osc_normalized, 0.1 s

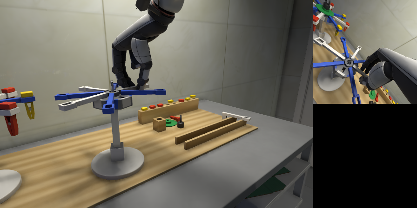R 605 289 221, 12 -5 -99, 81 58 7, 20, tips 21 46 176, 33 87 178, 9 87 177, -14 60 81, -31 58 74. Base. Camera 64 407 329, 91 -31 -29, -33 -94 -2

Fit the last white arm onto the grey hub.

[0.000, 0.000, 0.000, 0.000, 0.000, 0.000, 0.62, 0.000, 0.000, 0.000, 0.000, 0.000, 0.000, 0.000, 0.000, 0.000, 0.001, 0.002, -0.012, 0.007, -0.006, 0.034, 0.000, 0.000, 0.000]
